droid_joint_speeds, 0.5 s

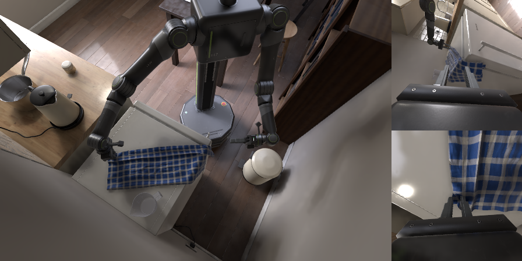R joints 16 58 47 56 -82 59, 409 -697 17, 0 0 -100, 100 -2 0, 18. L joints 31 -3 50 79 -94 4, 508 -45 56, -26 -95 -16, -21 22 -95, 37. Torso joints 800. Camera 836 -354 1103, -38 11 -92, 25 97 1

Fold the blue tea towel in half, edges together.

[-0.01, 0.02, 0.05, 0.02, -0.03, 0.03, 0.71, 0.00, 0.00, 0.00, 0.00, 0.00, 0.00, 0.66, 0.000]
